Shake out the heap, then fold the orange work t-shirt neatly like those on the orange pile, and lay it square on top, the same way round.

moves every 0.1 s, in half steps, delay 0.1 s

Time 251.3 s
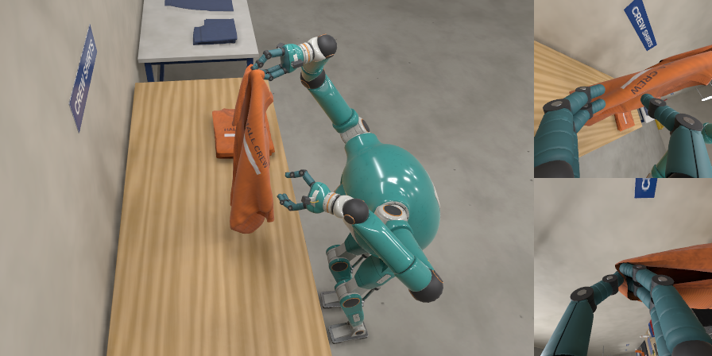C546 R498696541411508455507600504000t500496646i512504647m488505648e548749615 L521763486424525561517418555049t500534646i512467647m488467647e619791420

L501518498521498476500
L501518498521496476500
L500520497523496475500
L500518497523496475500
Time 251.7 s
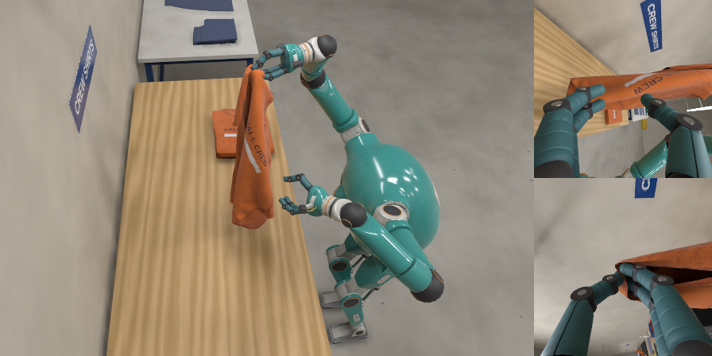C546 R498696541411508455507600504000t500496646i512504647m488505648e548749615 L521767485428528563500409541049t500534646i512467647m488467647e620791420

L500518497523496475500
L500520497525496474500
L500520497525496474500
L501520498524496473500
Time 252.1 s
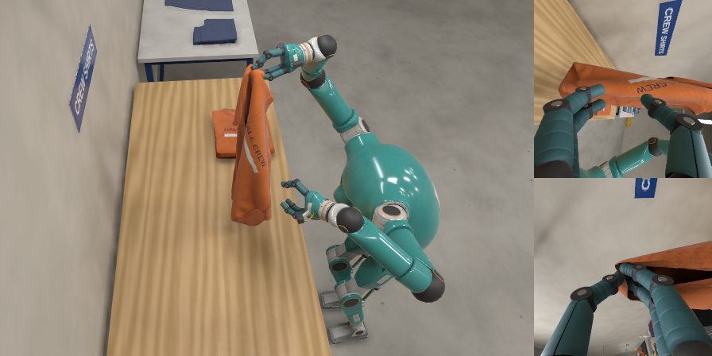C546 R498696541411508455507600504000t500496646i512504647m488505648e548749615 L521771485432530566480405523049t500534646i512467647m488467647e620791420

L501520498524496473500
L501520496524496473500
L501520496525498474500
L500522497525498474500e500508497
